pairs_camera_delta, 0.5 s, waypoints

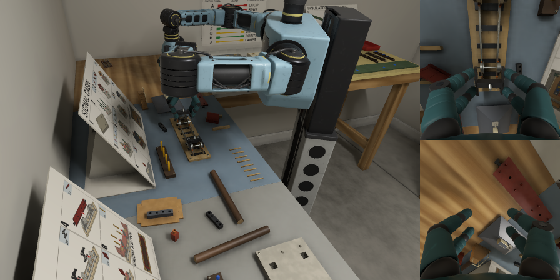R -166 -309 1269, -4 82 58, 90 28 -33, 58, tips 19 -37 131, 19 37 131, -19 37 131, -19 -37 131. L -98 -103 1046, -9 83 55, -94 12 -32, 45, tips 19 30 131, 19 -31 131, -19 -31 131, -19 30 131. Base. Camera 588, 4 -82 -58

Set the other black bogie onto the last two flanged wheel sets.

R: position x=+0 y=+0 z=+0 grip=+1 thumb thumb_x=+0 thumb_y=-1 thumb_z=+0 index index_x=+0 index_y=+1 index_z=+0 middle middle_x=+0 middle_y=+0 middle_z=+0 ring ring_x=+0 ring_y=+0 ring_z=+0 | L: position x=+0 y=+2 z=+1 rotation rx=+0.3 ry=+0.0 rz=+0.1 grip=-15 thumb thumb_x=+0 thumb_y=-10 thumb_z=-2 index index_x=+0 index_y=+17 index_z=-4 middle middle_x=+0 middle_y=+17 middle_z=-4 ring ring_x=+0 ring_y=-16 ring_z=-4 | base forward=+0 left=+0 turn_left=+0.0
